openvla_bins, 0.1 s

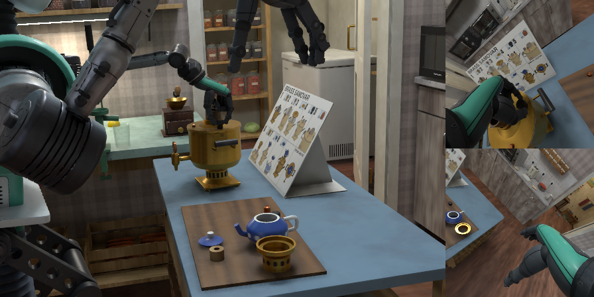R 69 -123 746, 6 96 26, 90 -16 39, 96, tips 15 -12 123, 21 106 124, 4 106 125, -13 107 122, -28 104 102. L -8 -82 1567, 6 96 26, -95 13 -27, 10, tips 15 -29 124, 16 -65 125, 6 -44 69, -10 -41 63, -21 -40 56. Base. Camera 546, -5 -96 -26

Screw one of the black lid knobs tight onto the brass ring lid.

128 128 128 128 128 128 255 128 128 128 128 128 128 128 128 128 128 128 128 128 128 128 128 128 128 128 128 128 0 127 127 128 128 129 128 128 128 128 128 128 128 128 128 128 128 128 128
